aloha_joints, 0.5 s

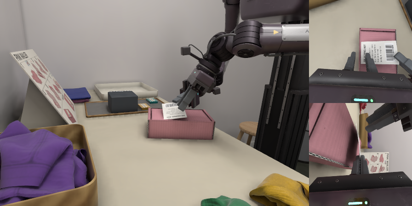R joints -21 17 -33 92 14 11 -82, 435 -53 96, 90 37 -23, 21 8 97, 0. L joints 14 30 -45 102 -33 -56 60, 476 55 118, 45 -21 -87, -43 -90 0, 26. Torso joints 870. Base. Camera 793 573 290, -38 -88 -27, -92 39 4
[0.250, 0.520, -0.789, 1.777, -0.580, -0.985, 1.053, 0.24, -0.375, 0.292, -0.582, 1.603, 0.250, 0.194, -1.439, 0.00, 0.870, 0.000, 0.000, 0.000]

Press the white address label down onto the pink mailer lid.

[0.288, 0.454, -0.858, 1.717, -0.504, -1.009, 1.019, 0.24, -0.365, 0.287, -0.581, 1.559, 0.247, 0.225, -1.429, 0.00, 0.870, 0.000, 0.000, 0.000]
